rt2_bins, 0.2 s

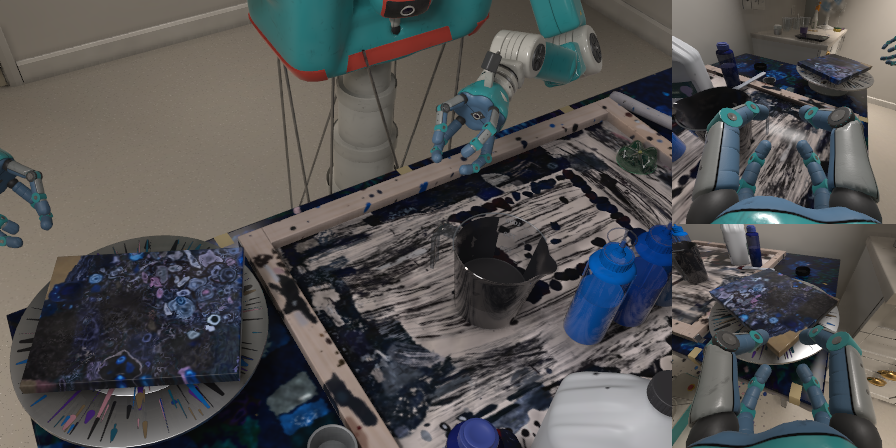R 255 -677 151, 86 30 -41, -4 -77 -64, 48, tips 0 -31 123, 31 0 123, 0 30 123, -31 0 123. L 421 -105 169, 45 -85 -26, -50 -49 71, 48, tips 0 31 123, 31 0 123, 0 -31 123, -30 0 123. Camera 994 -601 799, -61 32 -73, 47 88 0

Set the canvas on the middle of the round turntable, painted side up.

1 128 128 128 128 128 128 159 128 128 128 128 128 128 128 128 128 128 128 128 128 128 128 128 128 128 157 128 128 128 128 128 128 128 128 128 128 128 128
